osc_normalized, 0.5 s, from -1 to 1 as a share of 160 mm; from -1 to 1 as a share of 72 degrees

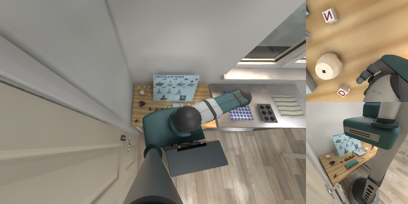R 146 -334 70, -20 95 -23, 5 -22 -97, 48, tips 15 4 124, 15 90 125, 6 44 75. Base. Camera -5 163 1035, 36 -6 -93, -17 -98 0

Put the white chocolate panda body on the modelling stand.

[0.146, 0.058, -0.006, -0.442, -0.208, 0.298, 0.01, 0.000, 0.000, 0.000, 0.000, 0.000, 0.000, 0.000, 0.000, 0.000, 0.000, 0.000, 0.000]
